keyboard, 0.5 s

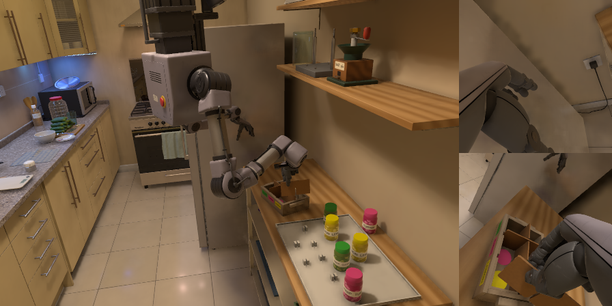R 216 678 1257, 6 99 8, -11 -7 99, 0, tips 15 40 123, 21 52 125, 5 50 125, -12 42 56, -28 39 51. L 58 694 1946, 0 100 0, -85 0 -53, 96, tips 15 12 123, 26 -105 124, 5 -106 125, -16 -106 122, -40 -102 103. Base. Camera 1699, -2 38 92, 100 6 0

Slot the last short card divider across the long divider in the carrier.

R> a14 r3 w42 q18 l1 ring 0 1 -1 little 0 1 0
